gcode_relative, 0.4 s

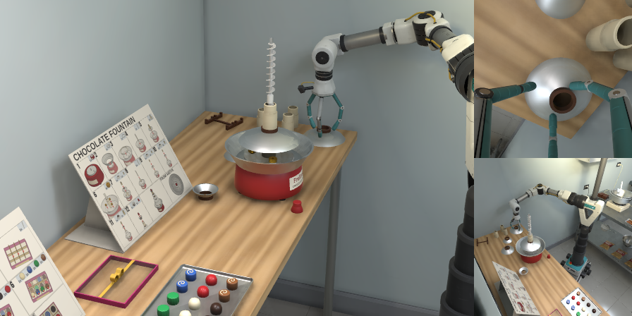R 400 -686 45, -3 -10 -99, -26 -96 11, 70, tips 0 -41 199, 35 20 200, -36 21 199. Base. Camera 596 1836 1078, 4 -91 -42, -100 -5 0

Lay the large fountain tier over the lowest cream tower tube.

G91 G1 X-0.1 Y0.0 Z-2.2 A0.0 B0.0 C0.0 S69.9
